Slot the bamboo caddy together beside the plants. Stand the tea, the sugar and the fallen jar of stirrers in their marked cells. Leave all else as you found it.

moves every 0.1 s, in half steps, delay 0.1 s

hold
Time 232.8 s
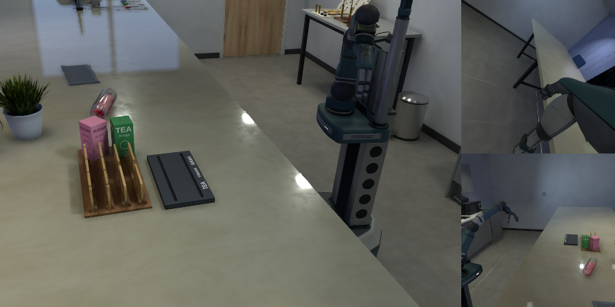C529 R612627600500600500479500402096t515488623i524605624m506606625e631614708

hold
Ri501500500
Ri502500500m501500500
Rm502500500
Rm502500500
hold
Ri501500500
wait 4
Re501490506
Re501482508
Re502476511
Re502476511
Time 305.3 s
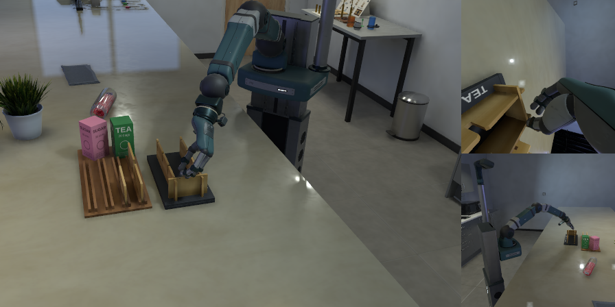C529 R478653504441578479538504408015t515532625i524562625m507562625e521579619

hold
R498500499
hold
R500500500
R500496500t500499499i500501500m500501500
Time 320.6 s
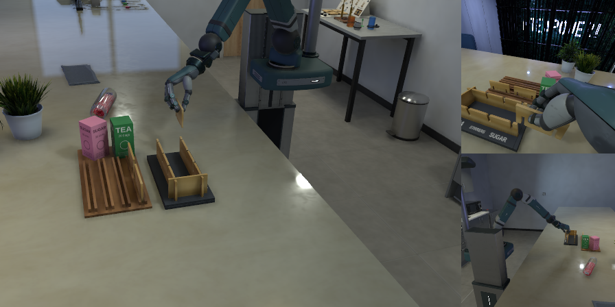C529 R470641571512581443403497475002t515539624i524555625m507556625e533546665

B570501522
B572501523
B574502523
B575502524
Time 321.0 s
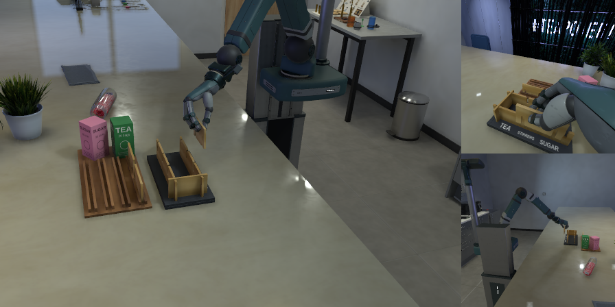C529 R488641538516581444405497469002t515539624i524555625m507556625e546546636

B576502523
B575502522
B574502522
B572502522
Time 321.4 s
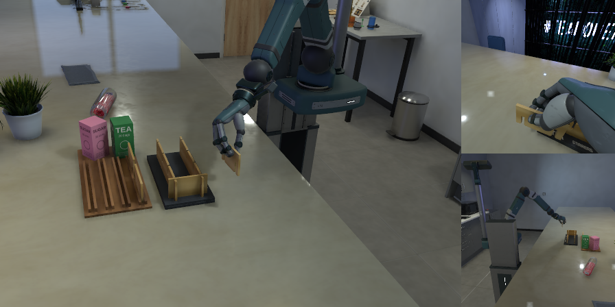C529 R511641503520581445408497462002t515539624i524555625m507556625e562546605

B570501521
B567501519
Ri499496499m499495497 B564501519
B560501519
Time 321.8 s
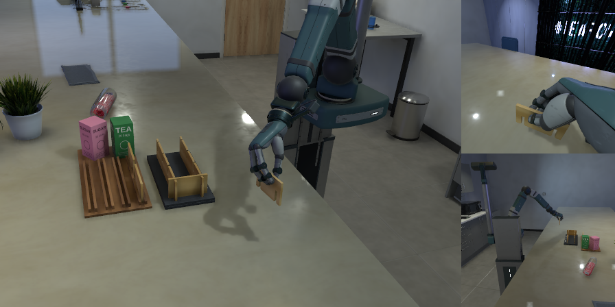C529 R534641473523581446410497456002t515539624i524555625m507556625e578546577

R499500502 B555501517
B550501516
B544501514
B538501511
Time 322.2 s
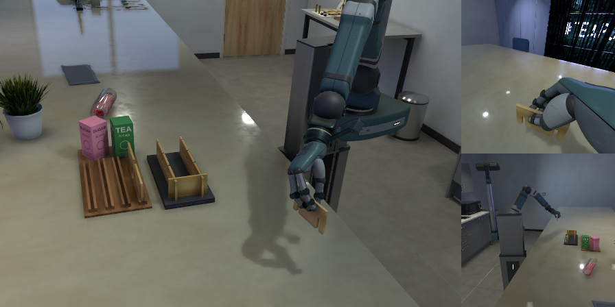C529 R554641449526581448413497452002t515539624i524555625m506555625e593546556

B532501509
B526500507
B519500504
B512500503
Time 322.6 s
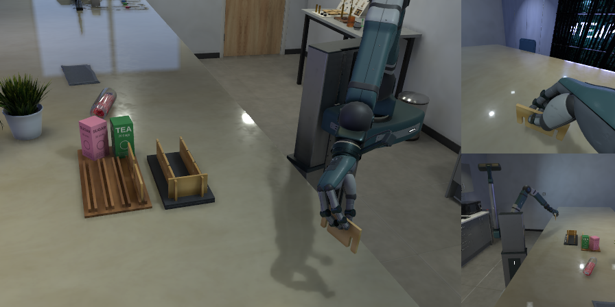C529 R567641436527581449414496449002t515539624i524555625m506555625e602546544

B506500502
B505500498
B509500490
R501500498 B518500480
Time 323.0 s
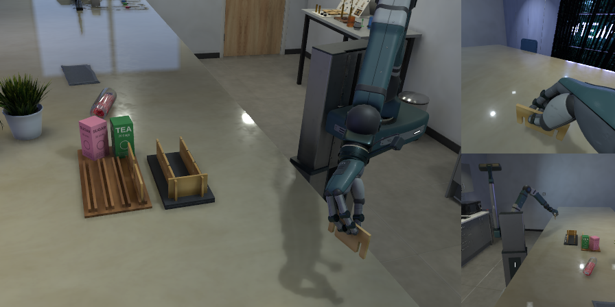C529 R569641433527581449414496449002t515539624i524555625m506555625e604546540

B527500471
R500502497 B534499463
B541499455
B548498449
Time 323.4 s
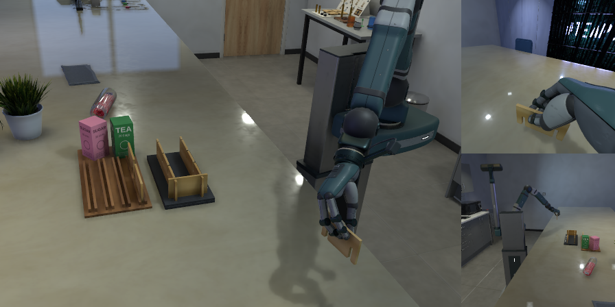C529 R563641428524581447411496455002t515539624i524555625m506555625e605546533

B554497444
B559497438
R498500499 B564496434
R497500500 B567496429
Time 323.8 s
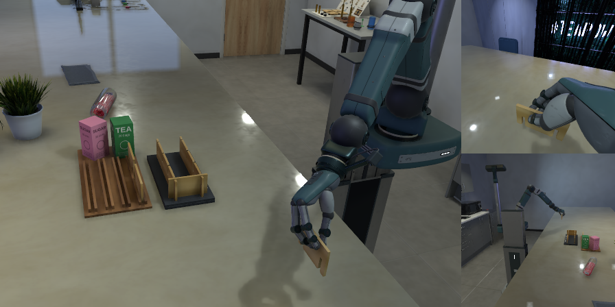C529 R547641419515581444405496470002t515539624i524555625m506555625e606546515

B570495426
B572495425
B574495424
B574495425
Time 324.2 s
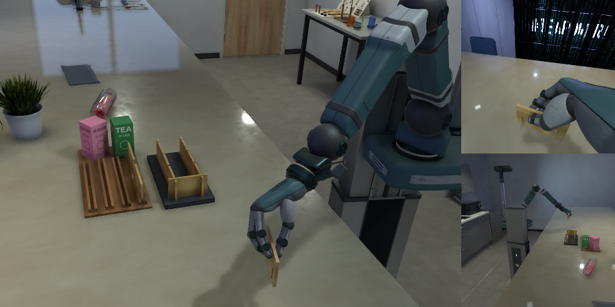C529 R520641411500581442400496494002t515539624i524555625m506555625e600546487

B573495424
B571495426
B568495429
B565495433
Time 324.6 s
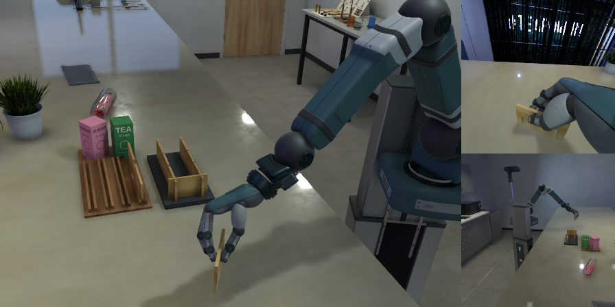C529 R499641409489581443401496514002t515539624i524555625m506555625e593546471

B560496438
B556496444
B550497449
B544497456
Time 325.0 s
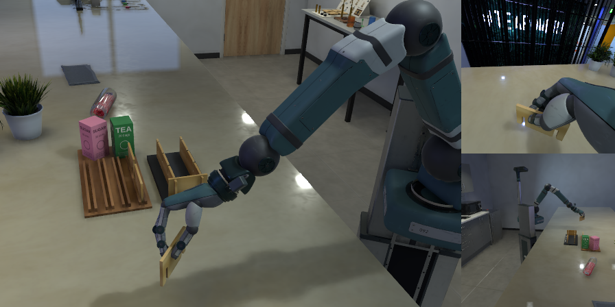C529 R477641411478581446405496532002t515539624i524555625m506555625e582546454

R502498501t500509497i499495498m500496498 B537498464
R502498501 B529498472
B521499480
B513499487
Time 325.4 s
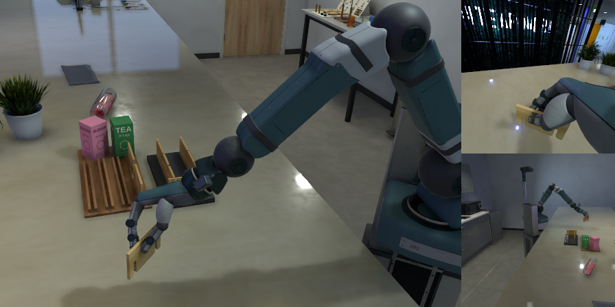C529 R465641413472581449410496543002t514539624i524555625m506555625e574546444

R502498501
hold
hold
hold
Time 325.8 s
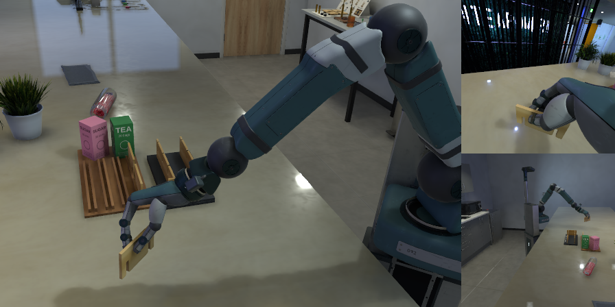C529 R463641413471581449411497545002t514539624i524555625m506556625e572546442

hold
hold
hold
R500500500
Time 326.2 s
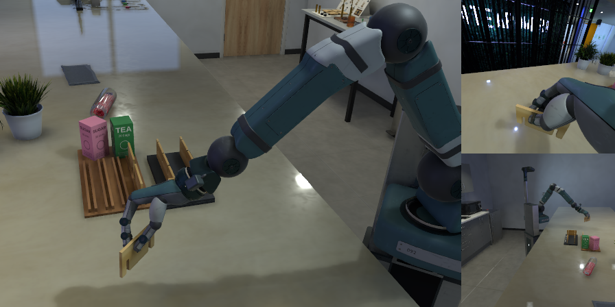C529 R462641414471581449411497545002t514539624i524555625m506556625e572546442

hold
hold
hold
R501498526500504500500
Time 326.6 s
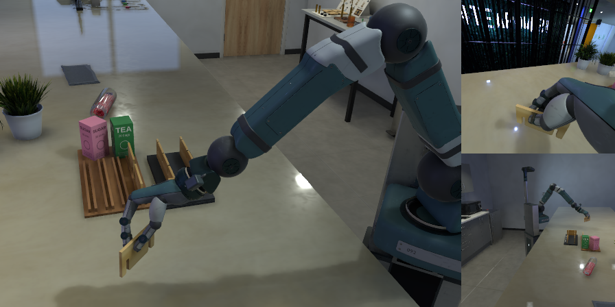C529 R462641414471581449411497545002t514539624i524555625m506556625e572546442

R502496556500510500500
R503494584500514500500
R503492601501518498500
R502492610501520498500
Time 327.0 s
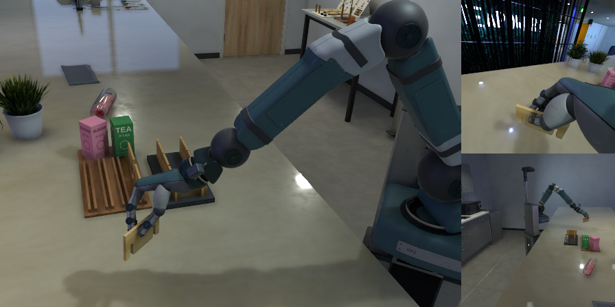C529 R463640427467581452415497552002t514539624i524555625m506556625e573544445

R502492613501520498500
R504492614501520498500
R504492614501520498500
R503494616501520498500
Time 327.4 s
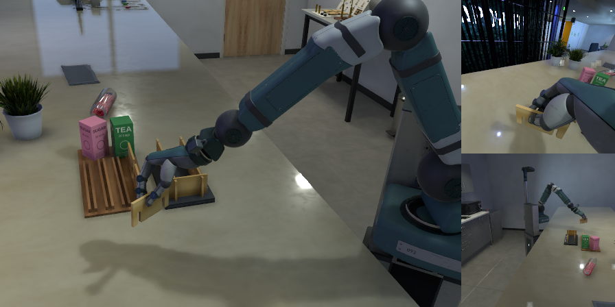C529 R463638450462582457423497564002t514539624i524555625m506556625e576543452

R501494614501520498500
R501492614501520498500
R504492614501520498500
R506492615500520500500
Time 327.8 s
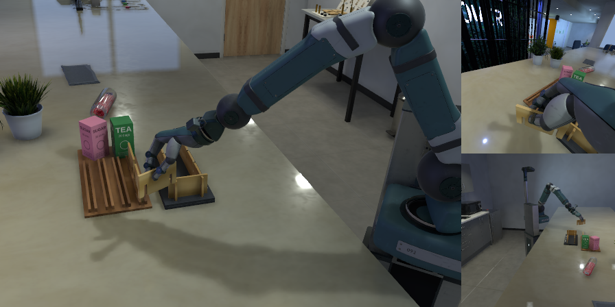C529 R463637473457583464433498574002t514539624i524555625m506556625e576543458

R504492614500520500500
R503492616501520498500
R503492616501518498500
R504492614501518498500
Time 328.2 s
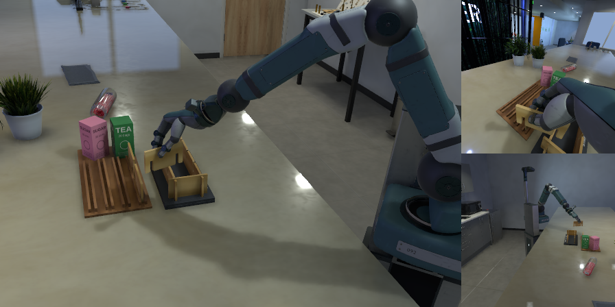C529 R464635497453583470444499583002t514539624i524555625m506556625e576544464

R504492614501518498500
R506494615501518498500
R506492615500518500500
R504492614500516500500
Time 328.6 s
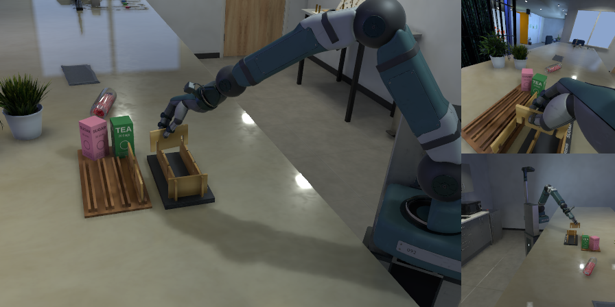C529 R464633523450583477457499590002t514539624i524555625m506556625e573549474

R505492612501516498500
R504492611501514498500
R504492607500514500500
R504494590500512500500
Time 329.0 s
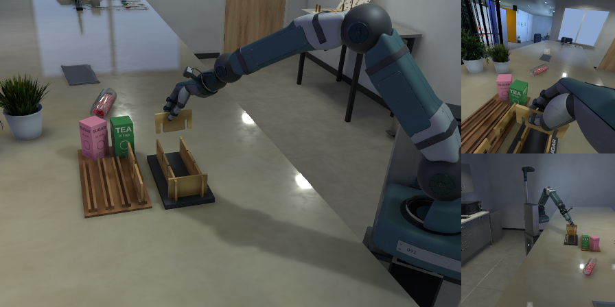C529 R464632544449584482465499594002t514539624i524555625m506556625e571553481

R505494565500508500500
R504496535502504501500t502509498m500496499
hold
hold
